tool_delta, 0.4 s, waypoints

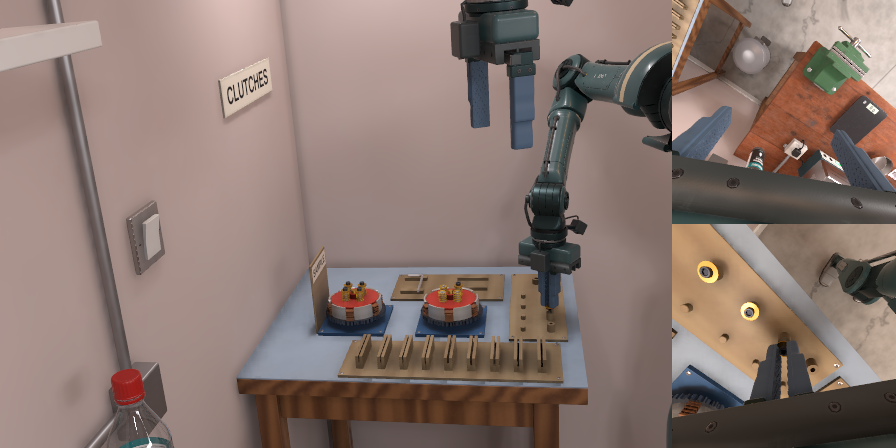R 361 681 1467, 0 100 0, 73 0 -68, 8. L 158 187 851, 0 100 0, 18 0 -98, 110. Base. Camera 724, -3 31 95, 100 9 0

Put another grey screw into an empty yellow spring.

R477468455500500436492 L500500500 B500500500
